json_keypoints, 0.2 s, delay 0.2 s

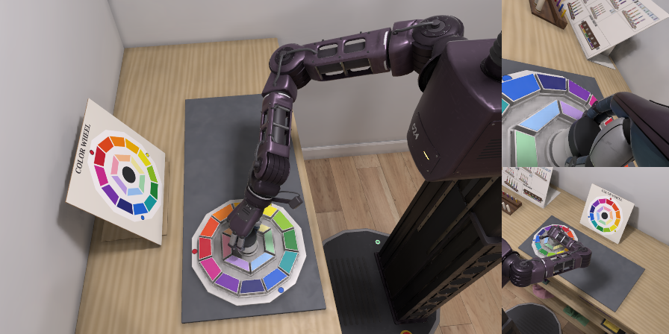R 474 48 61, 0 0 -100, 74 67 0, 38, tips 12 15 104, 21 64 106, 6 66 105, -8 36 47, -18 35 43. Base. Camera 485 441 893, -4 -59 -81, -100 8 -2
{"arm": {"points": [474.2, 47.7, 181.1, 452.9, 28.5, 61.0, 495.7, 67.7, 61.1], "thumb": [12.4, 14.5, 104.4], "index": [20.6, 64.4, 105.6], "middle": [5.9, 65.8, 105.4], "ring": [-8.3, 35.8, 47.2], "little": [-18.4, 35.0, 43.1]}, "base": [0.0, 0.0, 0.000]}

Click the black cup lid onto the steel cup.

{"arm": {"points": [474.0, 47.2, 181.8, 457.4, 32.3, 61.7, 491.0, 63.0, 61.9], "thumb": [12.5, 13.4, 104.4], "index": [20.6, 65.5, 105.6], "middle": [5.9, 66.8, 105.5], "ring": [-8.4, 35.1, 46.8], "little": [-18.2, 35.1, 43.1]}, "base": [0.1, 0.1, 0.000]}
